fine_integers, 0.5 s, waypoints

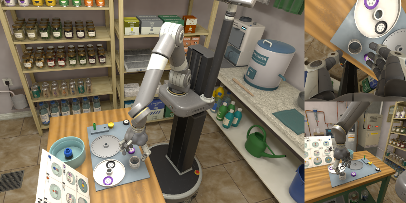R 498 258 108, 4 -3 -100, 45 -89 4, 76, tips 0 -51 176, 30 48 178, 0 48 178, -30 48 178. Base. Camera 846 909 987, -44 -68 -59, -86 50 7
49756,25795,10842,30196,7207,467,7560,0,-5064,17618,3034,4786,17827,0,4827,17791,-3034,4832,17823,0,0,0

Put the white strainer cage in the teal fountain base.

49773,25761,5986,30200,7196,460,6620,0,-4264,17618,3034,3987,17827,0,4028,17791,-3034,4033,17823,0,0,-1
